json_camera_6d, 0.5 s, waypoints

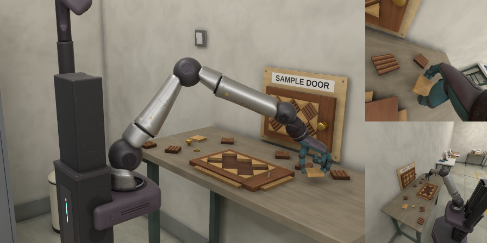R 452 166 1438, 1 97 25, 100 -2 4, 51, tips 15 15 124, 23 81 125, 7 81 125, -9 40 60, -21 40 55. Base. Camera 1377, 0 -97 -26
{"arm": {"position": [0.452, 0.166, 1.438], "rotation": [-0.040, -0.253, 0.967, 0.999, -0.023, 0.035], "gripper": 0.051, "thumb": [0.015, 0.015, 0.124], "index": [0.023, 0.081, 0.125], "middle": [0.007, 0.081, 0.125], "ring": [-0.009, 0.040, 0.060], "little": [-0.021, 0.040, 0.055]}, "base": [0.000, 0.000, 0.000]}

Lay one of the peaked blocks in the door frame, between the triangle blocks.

{"arm": {"position": [0.328, 0.130, 1.480], "rotation": [0.046, -0.253, 0.966, 0.999, -0.005, -0.048], "gripper": 0.036, "thumb": [0.016, 0.028, 0.122], "index": [0.023, 0.073, 0.124], "middle": [0.006, 0.075, 0.124], "ring": [-0.010, 0.041, 0.056], "little": [-0.021, 0.041, 0.051]}, "base": [0.000, 0.000, 0.000]}
